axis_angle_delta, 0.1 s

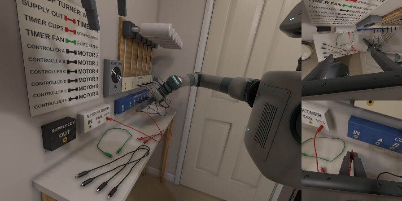R 646 -221 133, 69 15 -70, 21 -98 0, 11. L 593 162 514, 18 -49 -85, 0 -87 50, 128. Base. Camera 336 510 403, 31 -92 -25, -93 -34 10

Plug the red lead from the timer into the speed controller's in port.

right position: 3.3 1.2 -0.2; rotation: 0.00 0.01 -1.00 10.5; gripper: 0.0
left position: 0.0 0.1 -0.1; rotation: -0.98 0.19 -0.01 0.1
base: 0.0 0.0 0.0
